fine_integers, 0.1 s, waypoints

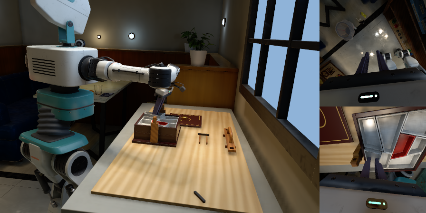R 329 -362 103, -5 34 -94, -99 -15 0, 16. L 407 294 183, 1 0 -100, -5 -100 0, 28. Base. Camera -768 -1063 519, 82 50 -27, 53 -85 4
32944,-36157,10250,-21858,18844,3832,1634,40747,29391,18312,-31396,779,-95,2805,0,0,0

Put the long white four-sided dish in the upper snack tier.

32936,-36149,9242,-21793,19008,3755,2300,40746,29396,18312,-31424,936,46,2805,0,0,-9
